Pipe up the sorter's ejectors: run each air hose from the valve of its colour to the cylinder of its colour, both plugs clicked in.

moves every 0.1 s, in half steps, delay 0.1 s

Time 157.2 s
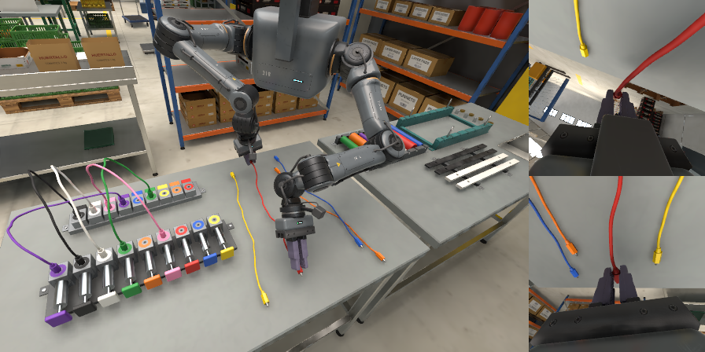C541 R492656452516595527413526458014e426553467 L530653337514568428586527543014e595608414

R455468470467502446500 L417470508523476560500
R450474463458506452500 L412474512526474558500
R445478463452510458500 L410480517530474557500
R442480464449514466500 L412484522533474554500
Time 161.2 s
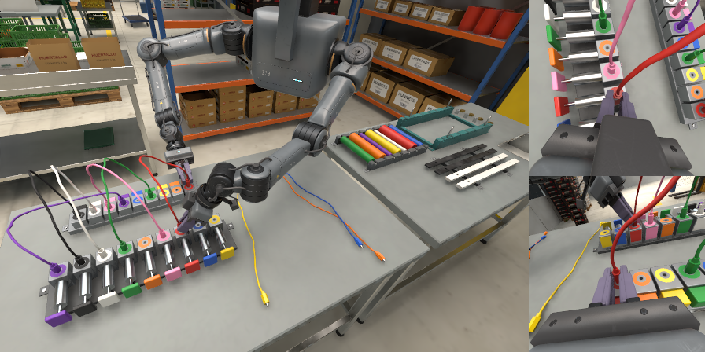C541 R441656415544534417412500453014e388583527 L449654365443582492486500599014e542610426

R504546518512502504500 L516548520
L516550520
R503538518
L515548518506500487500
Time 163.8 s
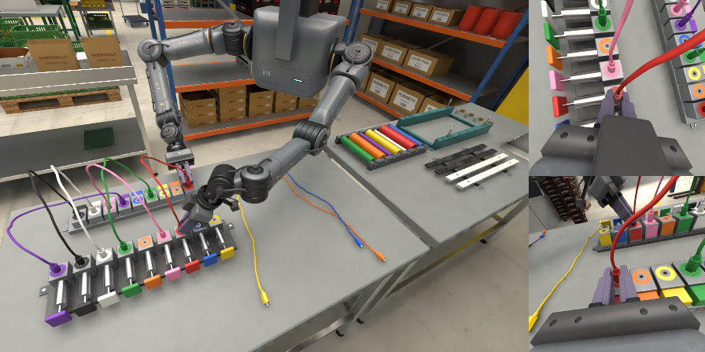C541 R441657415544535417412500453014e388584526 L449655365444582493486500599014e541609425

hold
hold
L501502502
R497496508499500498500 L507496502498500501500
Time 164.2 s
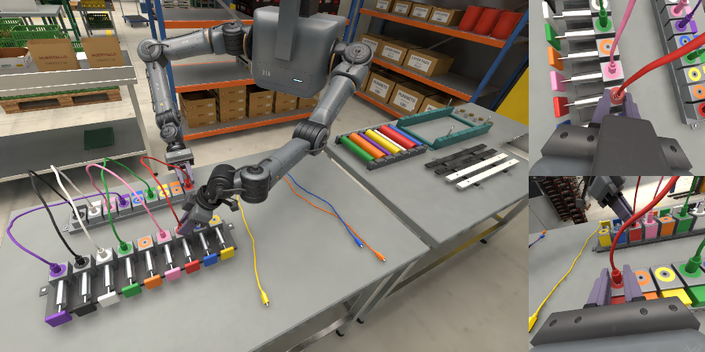C541 R441657414544535417412500453024e388584526 L449655365444582492486500599024e541609425

R493488515497500499500 L517488500497500503500
R487482528 L530480501
R480474537 L540474504
R487462533503498497500 L534464500499500498500
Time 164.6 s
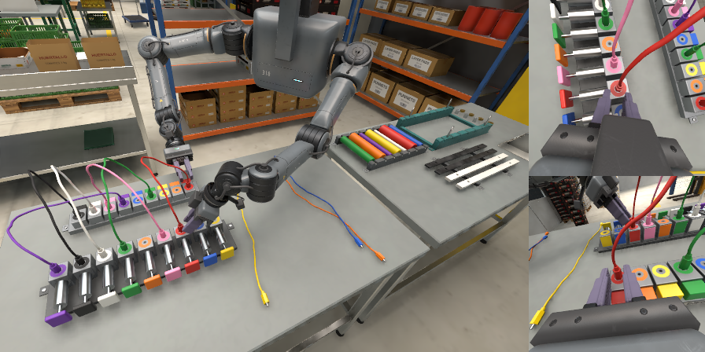C541 R438654419544534417412500453024e387582530 L454651365443581491486501599024e544612426

R501452521506494493500 L519460495497502497500
R529448519516488485500 L521456475485504493500
R558450536531478475504 L536458454470508483500
R577458550543472473500 L546466446461512476500
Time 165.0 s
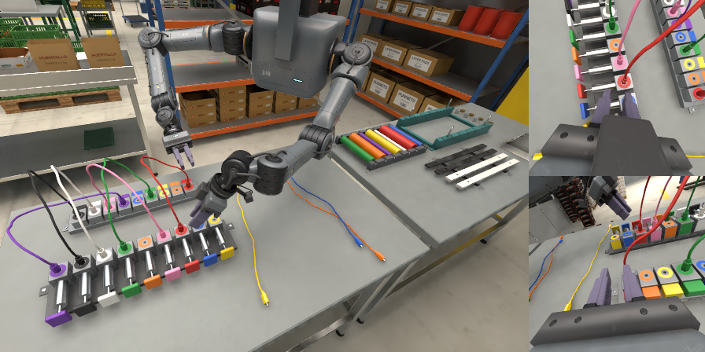C541 R442643425553537424416512448024e386576539 L460642361446583485488510599024e546612425

R578468554551472476500 L547476448459514475500
R579476558555472481500e498464467 L546484453458514473500
R583482561557472487500 L548486458457516471500
R583488563559474497500 L548488463461516470500
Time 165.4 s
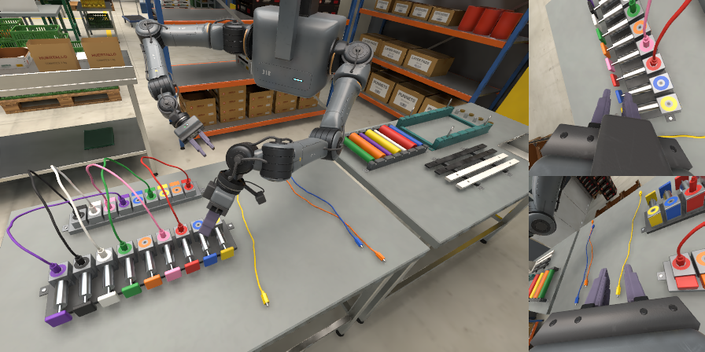C541 R457637436571549450430543443028e385569537 L469638351459584466502538592024e553610420

R582492563560476505500 L546494470463516469500
R568494556553482510500 L538494477469516473500
R550496543539488513500 L529498485478512481500
R531498527523492510500e511476455 L517498494487506488500
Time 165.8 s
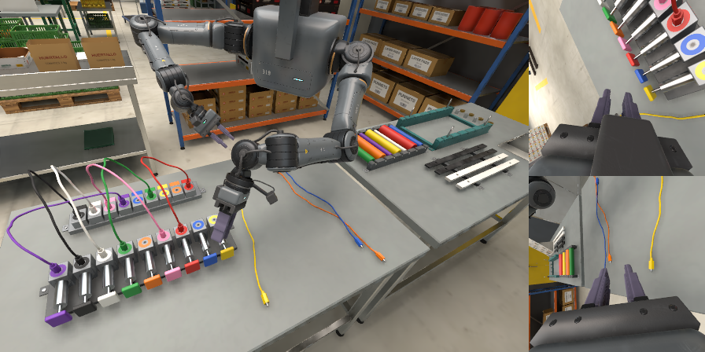C541 R475634451575565489437565457028e387563522 L480636344472579445526561575024e564609416

R512500510510496505500 L506500500
hold
hold
hold
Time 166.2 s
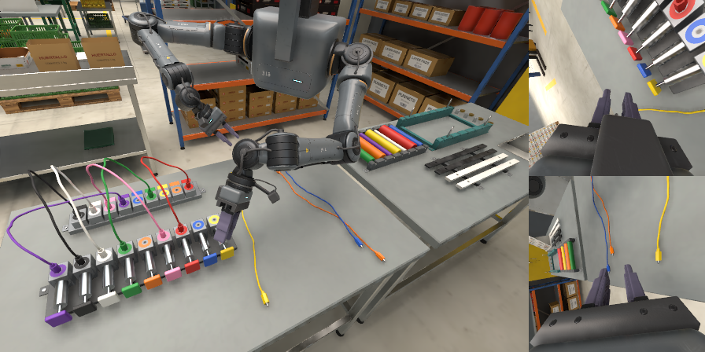C541 R478634453573569496436566461028e388559517 L481635344474578443529563572024e565610415

B500500505
B500500519
B500501536
B500501550
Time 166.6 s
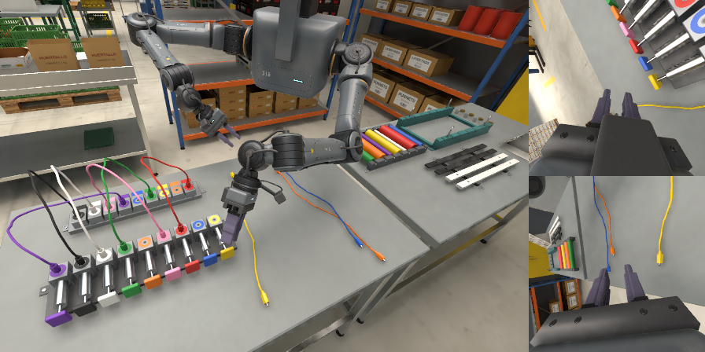C541 R480634451573569499438566458028e388559513 L488636342477578442526563573024e568610416

B500500559
R500500500 B500500562
B501500558
B501500548
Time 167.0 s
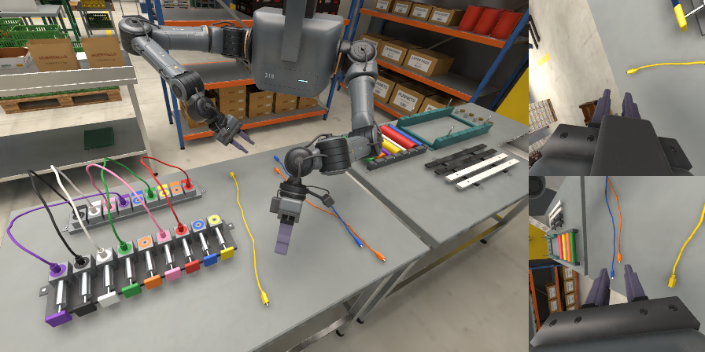C541 R494634443572569512446566447028e392559488 L522635337487578439513563577024e586610424

B500500534
B499500517
hold
hold
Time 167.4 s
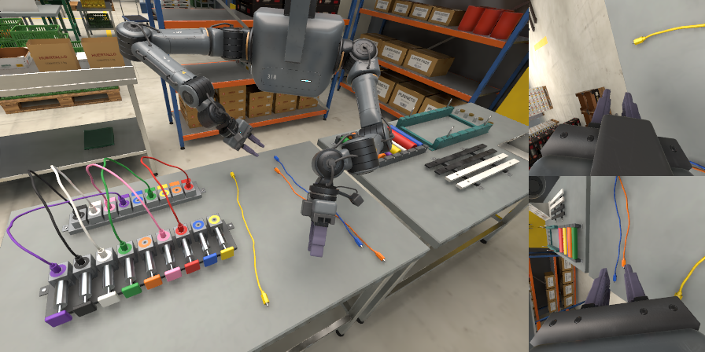C541 R502634440570568519451566443028e397559473 L538635337493578438506563578024e596610431

hold
hold
hold
L500500500
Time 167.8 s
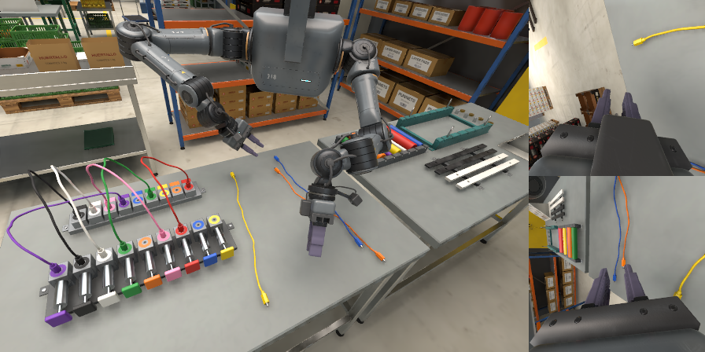C541 R501634440570569518451566443028e396559474 L538635337493578438506563578024e596610431

hold
hold
R507502512507498506500 L513502501496504489500
R516506526512496515500 L527502503489510476500
R527512539515494524500 L543504505483518461500
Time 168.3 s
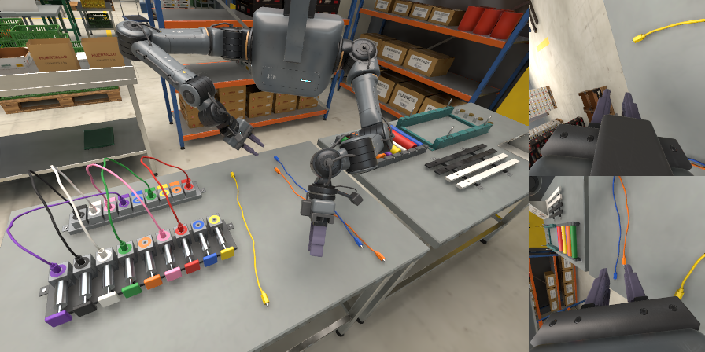C541 R502635442568570522449566445028e397559473 L539636337496577436512564576024e597610431

R534516549520494531500 L554506512481524449500
R536518555521494539500 L562508522483528444500
R535518559518494547500 L567510530487528443500
R537520559512496549500e608466419 L571516542493528441500
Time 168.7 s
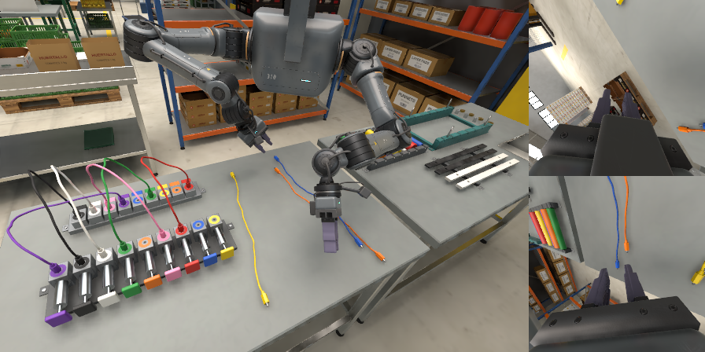C541 R509638453546581535435558451028e409555459 L552637341511566426550561561024e611606432

R536522557508500548500e626470427 L577522552497528441500
R535528558502502551500 L584526564502526444500
R536532555498502550500 L588532574506524448500
R534538549492502546500 L585540577510522453500
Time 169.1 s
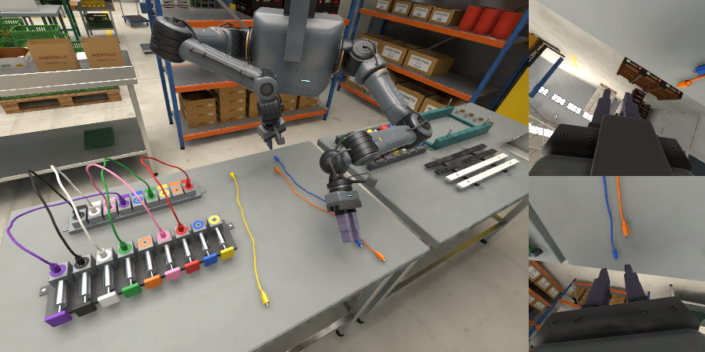C541 R516643465517590539419535453028e436549442 L567641352521558421580536548024e627602436

R531544544488504541500 L582548576512520459500
R523556534489504532500 L565558565511514468500
R515562524491502521500 L548562548509508479500
R506556511495500510500 L523558526505504490500
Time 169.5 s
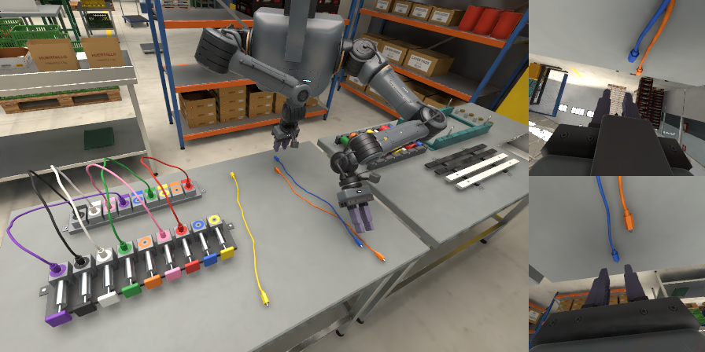C541 R523653474489594532411505454028e468552435 L585652368527557422593505536024e641599444

R501542502 L507544506
R497524499 L499524498
hold
hold
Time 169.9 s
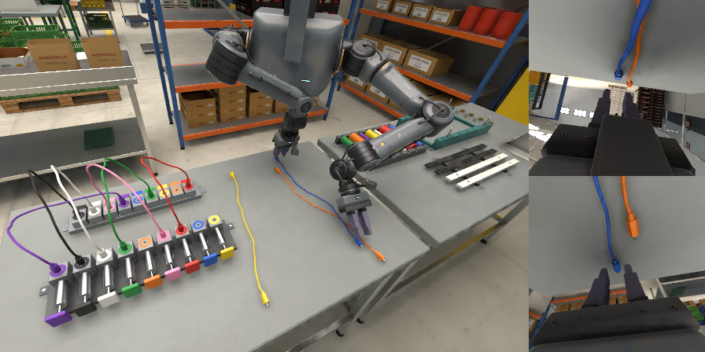C541 R524663476484594531411500454028e475559435 L588661371529557423594500535024e643593443

hold
L500500500
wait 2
R498506505 L504506482500498500500
R496512512500498500500 L507512463500496500500
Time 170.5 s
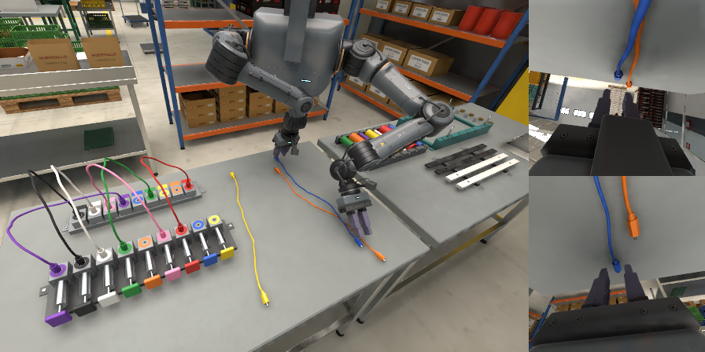C541 R524663476484594531411500454028e475559435 L588661372529557423594500535024e643593443

R496514512 L507512457501496502500
R495514510500498500500 L509514460502494499500
R497520508e511506502 L504520477
R497524503498498501500e513508500 L500524494
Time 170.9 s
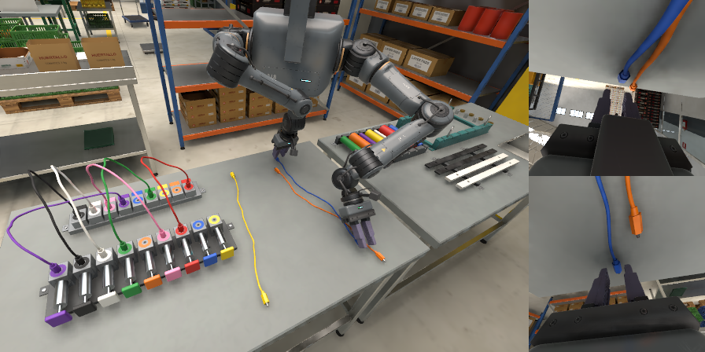C541 R523666478484594530412500453028e476561435 L590664363532557424592500538024e640592440

R500522500 L501522502
R502516499500500500500 L501518502
R500508500 L500510500
L500506500499500503516
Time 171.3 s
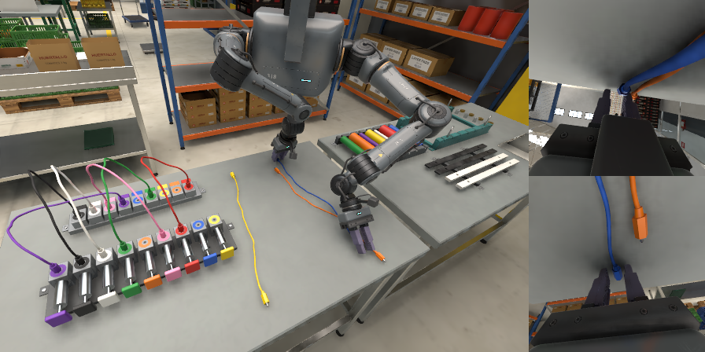C541 R523671479484594530412500452028e478563435 L590669362532558425592499539024e638592438

hold
L502500499500500500500
hold
hold
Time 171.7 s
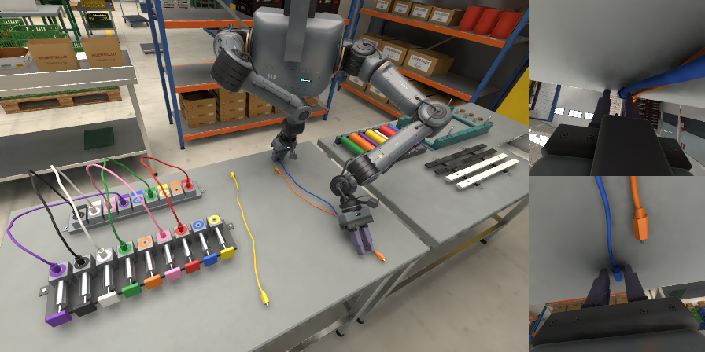C541 R523671479484594530412500452028e478563435 L590670362532558425592500539024e638591438

hold
L499500503500500500485
L498500505
L495500510
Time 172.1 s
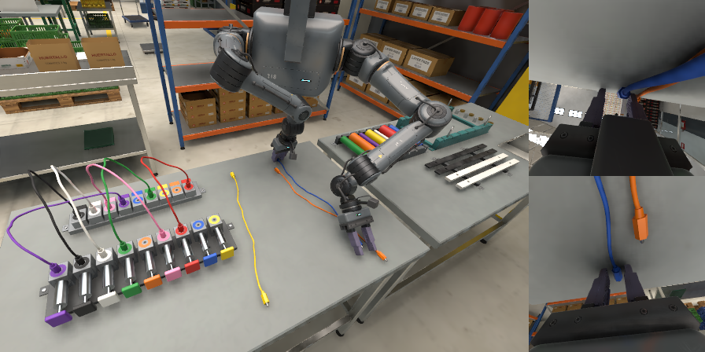C541 R523671479484594530412500452028e478563435 L590670362532558425592500539040e638592438

L496500517
L495500521
L494500524
L492500524
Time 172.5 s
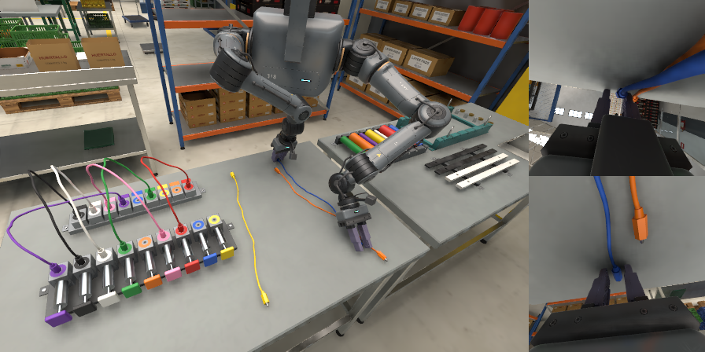C541 R523671479484594530412500452028e478563435 L589670366531558425592500539025e639593439

L491500522
R500502500 L494502519
R500506500 L496502512
R500508500 L497504510
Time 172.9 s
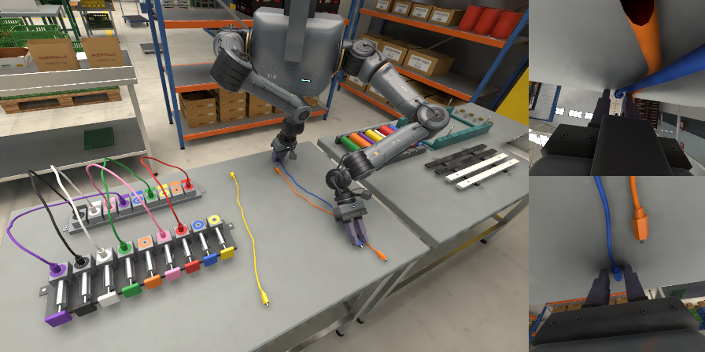C541 R523671479484594530412500453028e478564435 L587670371531558425592500539025e639595441

hold
hold
hold
R500504500500500500472 L499504503502500499475
hold
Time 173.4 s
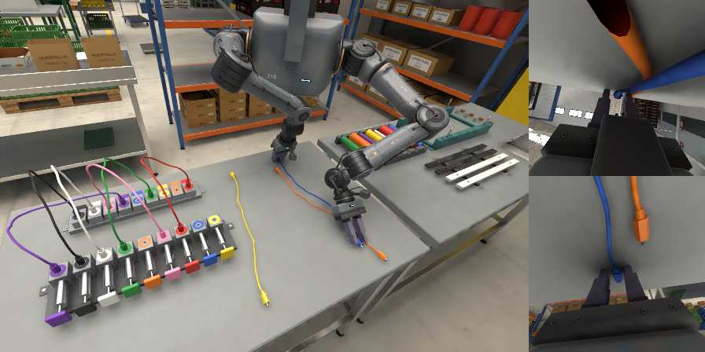C541 R523672479484594530412500452028e478564435 L587670371532557424592500539025e639595441

hold
hold
R500502500 L503502503
hold
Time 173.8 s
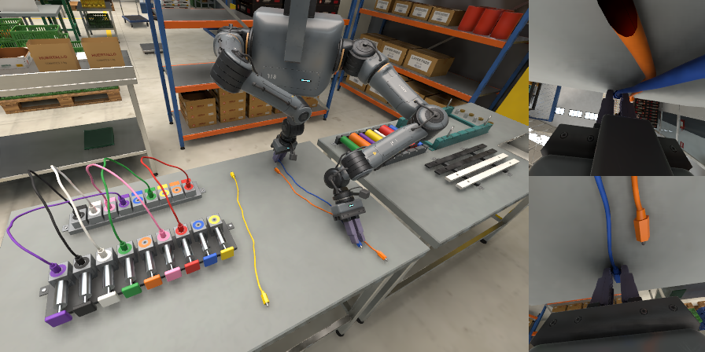C541 R523672479484594530412500452015e478564435 L586670372532557424592500539014e639596441

hold
hold
R496480500 L497478499501500502500
R490456495503502497500 L492450495500498506500
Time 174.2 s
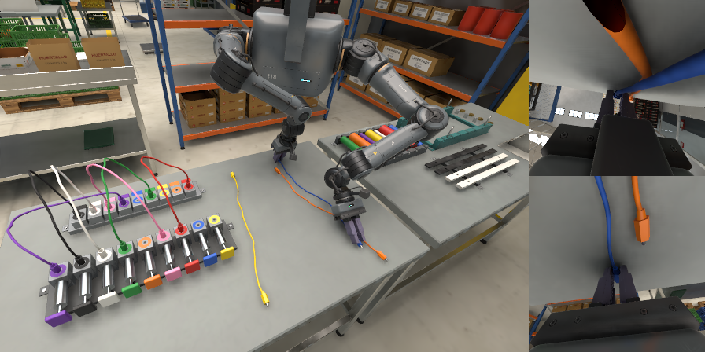C541 R523671479484594530412500452014e478564435 L587670372532558425592500538014e639596441

R470442483510506481500e402446501 L470434483498494522500
R448438470514512465500e330446515 L445432474495488538500
R435450463513514456500 L428444467496484546500
R432466462508514454500 L427462470499482549500
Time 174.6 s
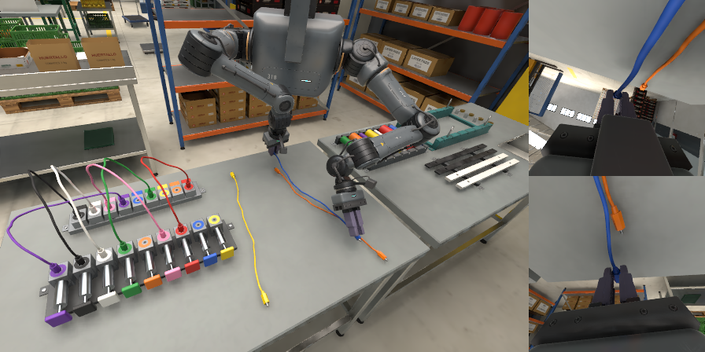C541 R515658474503593537411520458014e457554436 L578656368523562425588520544014e639605446

R436476460501514452500 L429472471501480549500
R434480456496514450500 L426476473502480551500
R426482451488516451500 L418476475505480552500
R422482446480518454500 L415478479508478550500
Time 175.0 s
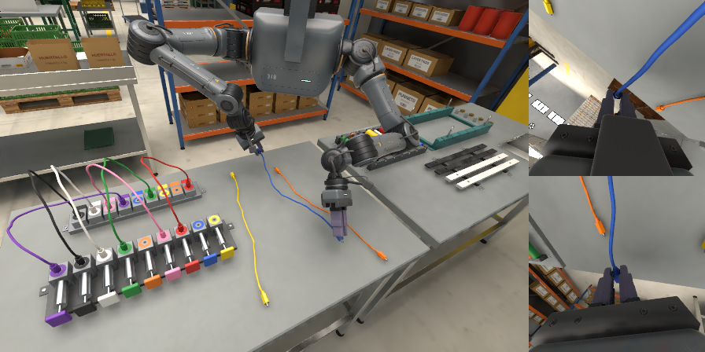C541 R500653464541585534421552467014e413555455 L561649361509570429566549557014e627615445

R419480445473520457500 L412480482511478551500e422526487
R415480438464520460500 L407482486513476553500e420520487
R411482433457522465500e439548668 L404484489517474551500
R404484433451524473500e465552661 L399488493521474550500
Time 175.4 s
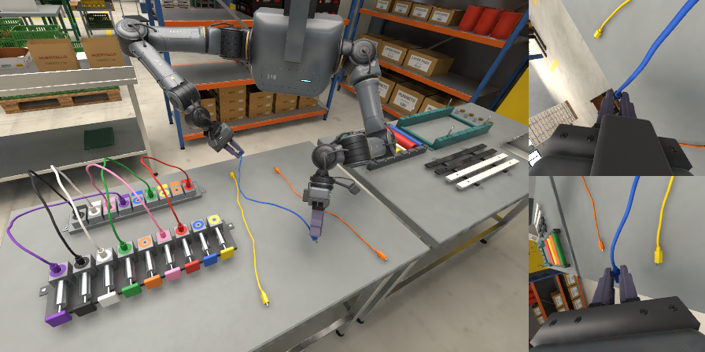C541 R482649451570571507435567463014e388562491 L541645358491577436531563571014e609622442

R395486433448524481500 L399488498523474549500
R393486431445524489500 L398490502526474546500
R393488427443526496500 L395492505530474544500
R391490428442526505500 L395494512531476542500
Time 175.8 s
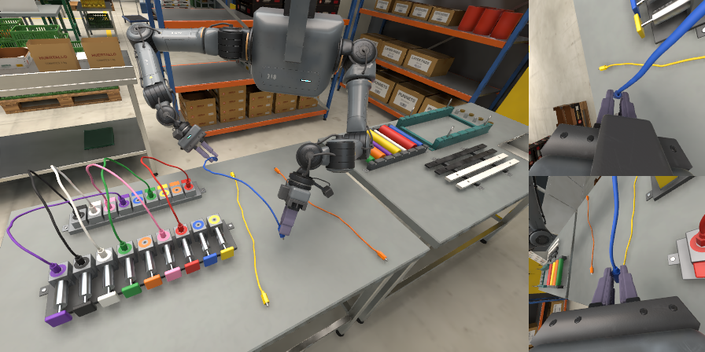C541 R458645436576557467435557449014e383570521 L518643357474581448493552585014e588624441

R388492431443526513500 L396496520532476539500
R387494432446528520500 L398496525533476537500
R385496432452526525500 L400496529534478532500
R387498434460522524500 L401498533531482525500
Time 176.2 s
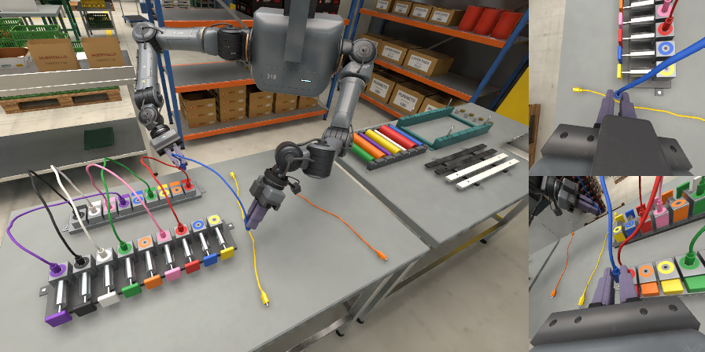C541 R433644421560543432420525446014e384571532 L495642362457583463464522591014e569621442

R390498435468518523500 L401498537524486519500
R391498437479512519500 L405498542518490513500
R405504442487508511500 L413502541512494508500
R438512444 L426506526
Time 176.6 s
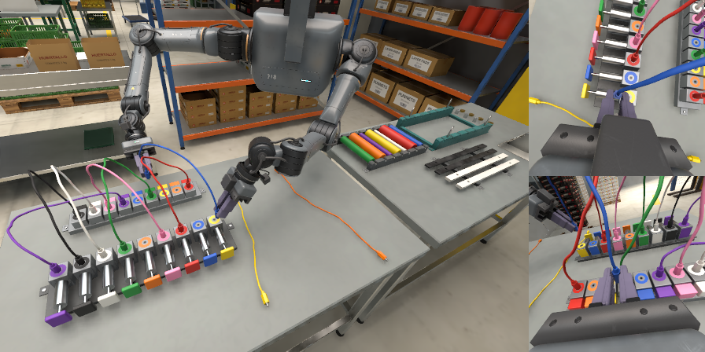C541 R408643407545535418412501452014e383571526 L473642371450582473454501589014e556617445

R475520450 L443510507
R503518458 L458512490
R514512469 L472510487
R510506486 L487504494
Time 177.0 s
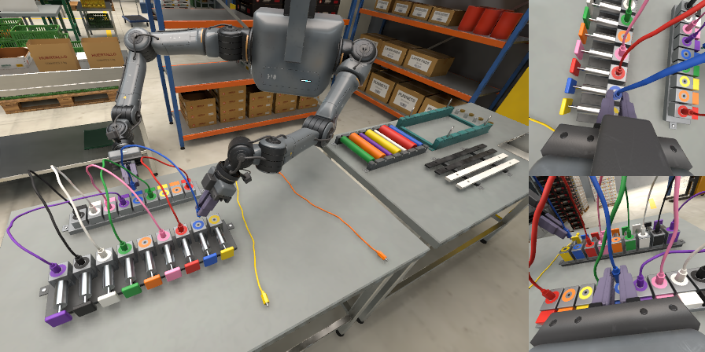C541 R403647397544534417412500453014e383573514 L461645372449582474454500589014e551613444

hold
L500500500
R500500500
hold
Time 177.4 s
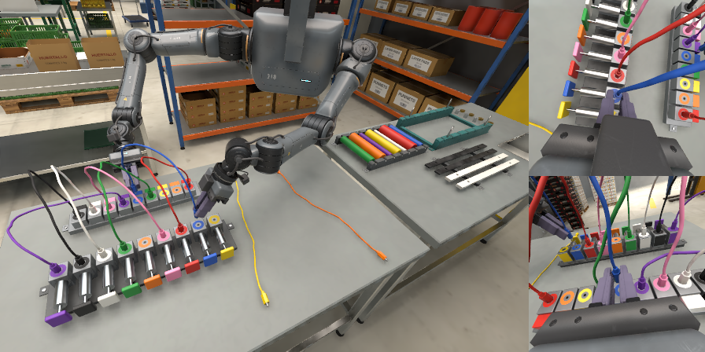C541 R404647396544534417412500453014e383573512 L460645371449582474454500589014e550611443

hold
hold
R501518497 L499516498
R500534496 L499530496500498500500
R501532497e504520483 L501530497
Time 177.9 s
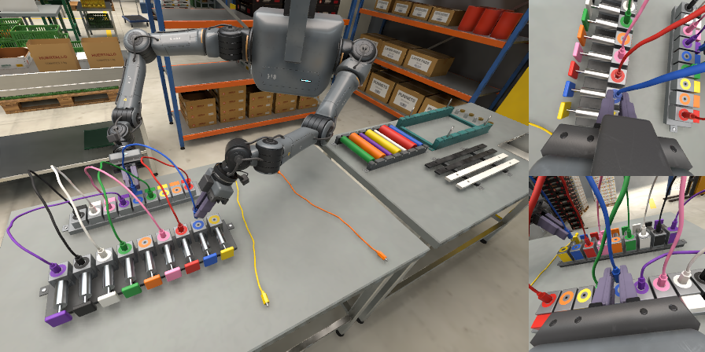C541 R403649395544534417412500453014e384573511 L460646371449582474454500589014e550611443

R500522500e502514495 L500522500
R498516501e501508497 L501516502
R499510498 L500512500
R501512502503500501500 L503514501499500498500
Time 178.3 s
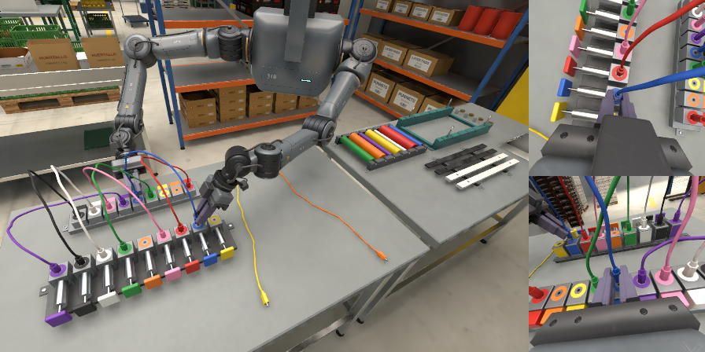C541 R403654395544534417412500453014e384577508 L460652371449582473453500588014e551612444

R501514504504500500500 L504518505501500497500
R501512504
L504514505
hold
